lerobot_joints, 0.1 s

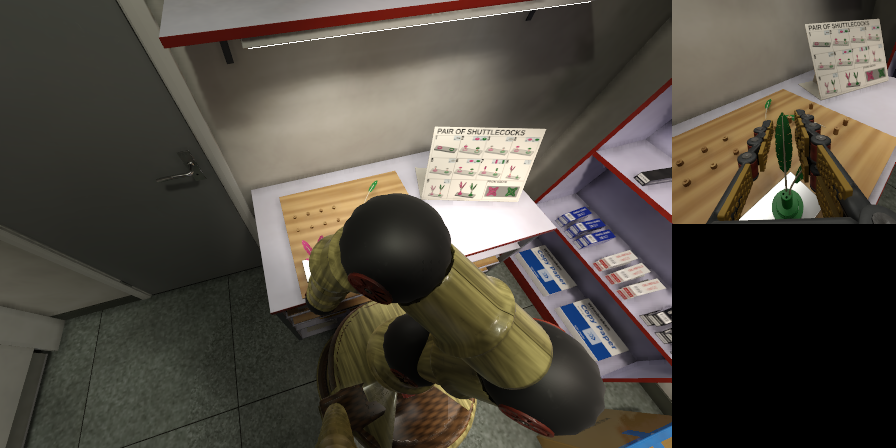R joints -37 -23 74 119 -93 71 -10, 394 -53 176, 66 -69 -31, -72 -69 0, 29. Torso joints 240. Camera 37 168 897, 49 -19 -85, -35 -94 0
{"j1.pos": -37.1, "j2.pos": -22.5, "j3.pos": 74.4, "j4.pos": 118.5, "j5.pos": -93.4, "j6.pos": 71.2, "j7.pos": -10.0, "grip.pos": 22, "t1.pos": 240.3}

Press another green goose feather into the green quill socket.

{"j1.pos": -37.1, "j2.pos": -24.4, "j3.pos": 71.5, "j4.pos": 121.0, "j5.pos": -92.7, "j6.pos": 71.1, "j7.pos": -12.3, "grip.pos": 22, "t1.pos": 240.3}
